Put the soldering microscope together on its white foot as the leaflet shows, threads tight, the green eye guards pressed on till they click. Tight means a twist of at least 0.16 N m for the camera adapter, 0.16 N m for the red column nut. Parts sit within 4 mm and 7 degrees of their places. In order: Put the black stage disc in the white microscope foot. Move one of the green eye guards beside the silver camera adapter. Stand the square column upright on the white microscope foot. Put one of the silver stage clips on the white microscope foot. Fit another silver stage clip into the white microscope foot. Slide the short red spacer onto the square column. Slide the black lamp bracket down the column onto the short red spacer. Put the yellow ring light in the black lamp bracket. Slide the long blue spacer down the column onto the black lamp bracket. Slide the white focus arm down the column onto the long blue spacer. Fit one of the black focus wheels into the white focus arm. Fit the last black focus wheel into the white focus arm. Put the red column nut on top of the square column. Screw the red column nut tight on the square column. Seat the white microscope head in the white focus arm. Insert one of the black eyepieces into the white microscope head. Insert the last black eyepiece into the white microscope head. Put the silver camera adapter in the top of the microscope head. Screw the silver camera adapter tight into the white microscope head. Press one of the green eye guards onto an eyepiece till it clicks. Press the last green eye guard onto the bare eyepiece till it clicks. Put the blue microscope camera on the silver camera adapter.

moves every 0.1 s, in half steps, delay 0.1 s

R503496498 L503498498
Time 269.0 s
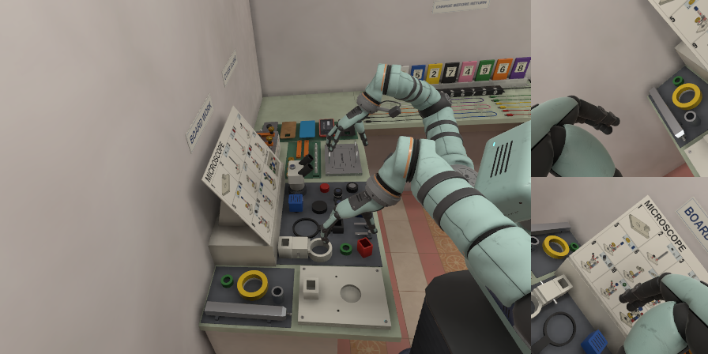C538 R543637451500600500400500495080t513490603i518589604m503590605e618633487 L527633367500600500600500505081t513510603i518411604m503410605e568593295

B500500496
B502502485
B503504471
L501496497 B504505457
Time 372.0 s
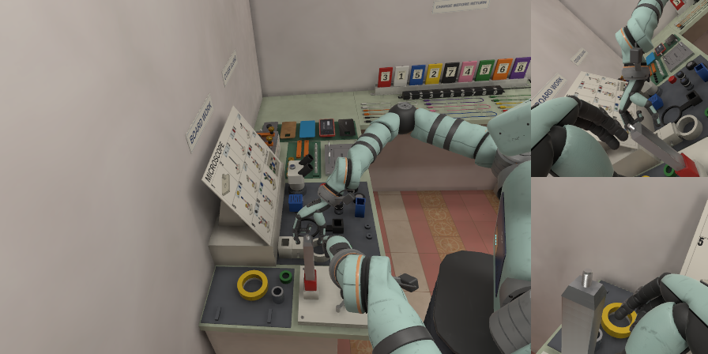C538 R507664395491584447401499514028t513512604i513567605m505537562e587626468 L518640353494596526519527406040t513487604i517434606m504434605e545608249

R503412501
R503430501
R503452501
R503474501
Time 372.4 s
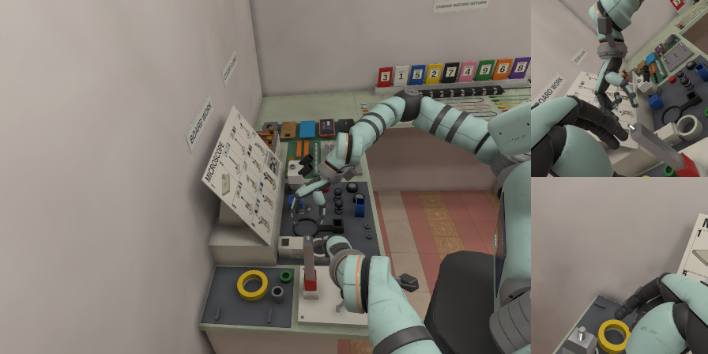C538 R507649395491584447401499514027t513512604i513567605m505536562e588617467 L518640353494596526519527406040t513487604i517434606m504434605e545608249

R503490501
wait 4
R504498502
hold
hold
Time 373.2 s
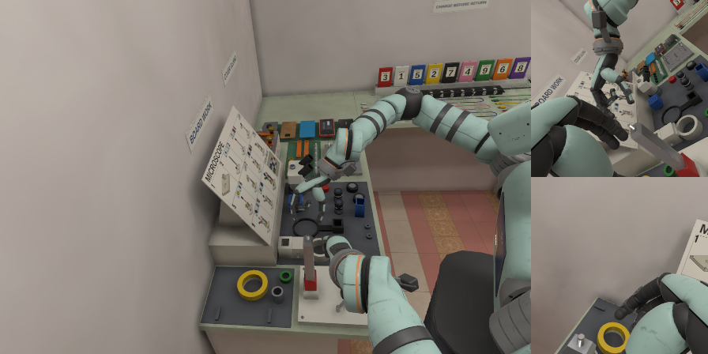C538 R507649395491584447401499514027t513512604i513567605m505536562e588617467 L518640353494596526519527406040t513487604i517434606m504434605e545608249

hold
R504492500 L503494501
R504480500e502486496 L504482500e500482500
R505466501e506476494 L506466499e503466501
R507452500e507470491 L506454499501500502500e501458502
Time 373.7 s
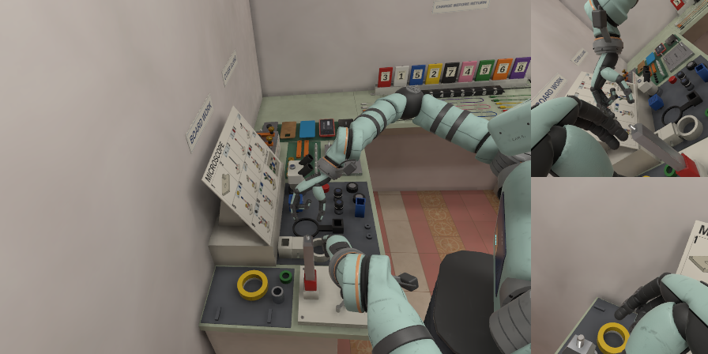C538 R507647395492584447401499514027t513512604i513567605m505536562e588616467 L518638353494596526519527406040t513487604i517434606m504434605e545607249

R506450499e506470490 L507448500e499460503
R504456500e504472491 L503456501e497462502
R503460501e505472492 L501460502e497462502
R501462502e505470492 L501462502e497462502
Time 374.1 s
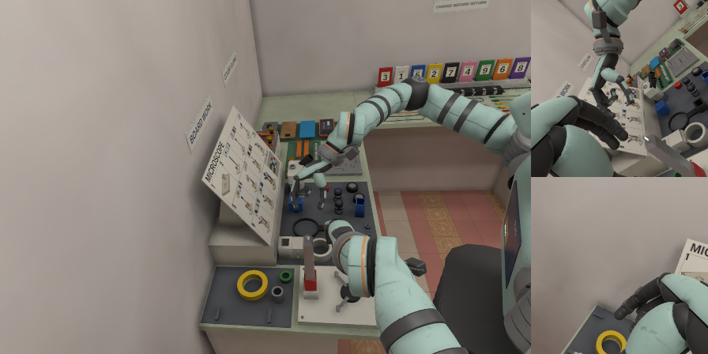C538 R508636395492584447401499514027t513512604i513567605m505536562e590606465 L518627352493596527519527406040t513487604i517434606m504434605e546596249

R501460502e505468492 L503458501e497460502
R503458501e505466492 L503458501e497460502
R503456501e505466492 L503456501e497460502
R503458501e505466492 L503456501e495462503
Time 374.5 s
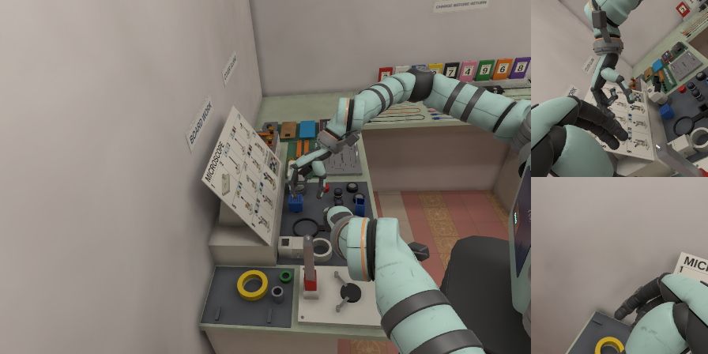C538 R508627395492584447401499514027t513512604i513567605m505536562e591599463 L518618352494596527519527406040t513487604i517434606m504434605e546587249

R503456501e505466492 L501456502e495464503
R501460502e503468493 L501460502e493466504
R501466502e503472493 L502464503e493468504
R502474503e502478496 L501472502499500498500e492474502
